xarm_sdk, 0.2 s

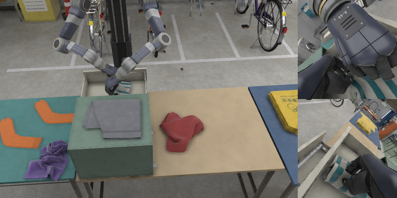R 426 -34 1062, 1 0 -100, 0 100 0, 4, tips 16 41 122, 20 61 126, 3 59 125, -13 54 122, -28 54 109. L 526 -38 1062, 0 0 -100, 0 100 0, 0, tips 22 -47 121, 23 -63 126, 4 -54 124, -13 -52 121, -28 -55 109. Base. Camera 1725 131 2181, -70 3 -71, 6 100 -2
right.set_servo_cartesian([426.1, -34.2, 1061.9, 179.7, 0.3, 179.8])
right.set_gripper_position(36)
right.move_thumb(15.9, 41.3, 122.3)
right.move_index(20.4, 61.4, 126.2)
right.move_middle(2.7, 59.5, 125.2)
right.move_ring(-12.9, 54.4, 122.1)
right.move_little(-27.6, 53.9, 109.4)
left.set_servo_cartesian([526.0, -37.9, 1061.9, 179.7, 0.0, 179.9])
left.set_gripper_position(0)
left.move_thumb(22.5, -46.9, 120.7)
left.move_index(23.1, -63.2, 126.2)
left.move_middle(4.1, -53.9, 123.6)
left.move_ring(-12.8, -52.4, 121.4)
left.move_little(-27.8, -54.5, 109.3)
base.move(0.0, 0.0, 0.0)

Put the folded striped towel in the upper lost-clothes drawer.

right.set_servo_cartesian([425.9, -47.8, 1052.8, 179.9, 0.3, 179.8])
right.set_gripper_position(0)
right.move_thumb(21.6, 77.8, 99.7)
right.move_index(19.4, 33.6, 113.8)
right.move_middle(4.4, 46.4, 119.0)
right.move_ring(-12.6, 52.1, 121.2)
right.move_little(-27.6, 53.8, 109.4)
left.set_servo_cartesian([526.1, -51.6, 1053.2, 179.9, 0.0, 179.9])
left.move_thumb(21.6, -77.2, 100.7)
left.move_index(19.5, -35.6, 114.1)
left.move_middle(4.7, -45.0, 118.8)
left.move_ring(-12.8, -52.7, 121.4)
left.move_little(-27.8, -55.1, 109.4)
